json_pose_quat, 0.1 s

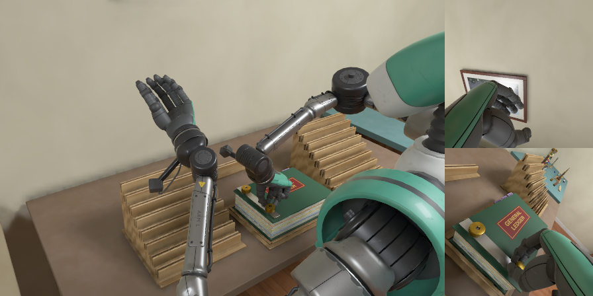R 419 -47 98, 0 -1 -100, 1 -100 1, 5, tips 24 40 121, 23 56 123, 5 64 126, -10 43 56, -22 42 51. L 560 232 469, 65 23 73, -62 71 33, 34, tips 15 -22 125, 21 -71 125, 4 -72 126, -13 -72 121, -28 -74 110. Base. Camera -68 663 738, 60 -64 -48, -72 -69 2
{"right": {"position": [0.419, -0.047, 0.098], "rotation": [0.005, 1.000, 0.004, 0.000], "gripper": 0.005, "thumb": [0.024, 0.040, 0.121], "index": [0.023, 0.056, 0.123], "middle": [0.005, 0.064, 0.126], "ring": [-0.010, 0.043, 0.056], "little": [-0.022, 0.042, 0.051]}, "left": {"position": [0.560, 0.232, 0.469], "rotation": [0.849, 0.028, 0.368, 0.378], "gripper": 0.034, "thumb": [0.015, -0.022, 0.125], "index": [0.021, -0.071, 0.125], "middle": [0.004, -0.072, 0.126], "ring": [-0.013, -0.072, 0.121], "little": [-0.028, -0.074, 0.110]}, "base": [0.000, 0.000, 0.000]}

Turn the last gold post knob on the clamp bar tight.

{"right": {"position": [0.415, -0.045, 0.099], "rotation": [0.000, 1.000, 0.012, -0.003], "gripper": 0.017, "thumb": [0.015, 0.029, 0.124], "index": [0.024, 0.059, 0.124], "middle": [0.005, 0.066, 0.127], "ring": [-0.010, 0.043, 0.055], "little": [-0.021, 0.042, 0.051]}, "left": {"position": [0.558, 0.232, 0.470], "rotation": [0.850, 0.028, 0.367, 0.378], "middle": [0.004, -0.073, 0.126]}}
